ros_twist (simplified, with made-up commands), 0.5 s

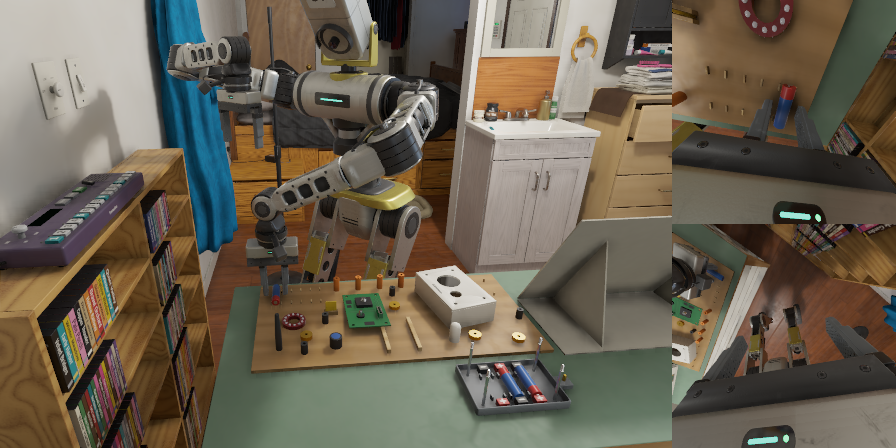R 320 -118 327, 0 0 -100, 0 -100 0, 110. L 437 97 33, 0 0 -100, 70 -71 0, 33. Base. Camera 1013 748 569, -71 -58 -40, -63 78 0

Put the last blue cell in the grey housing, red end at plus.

right_twist: {linear: {x: 0.000, y: 0.000, z: 0.000}, angular: {x: 0.00, y: 0.00, z: 0.00}}
right_gripper: {position: 0.110}
left_twist: {linear: {x: 0.000, y: 0.000, z: -0.013}, angular: {x: 0.00, y: 0.00, z: 0.00}}
left_gripper: {position: 0.033}
cmd_vel: {linear: {x: 0.000, y: 0.000}, angular: {z: 0.000}}
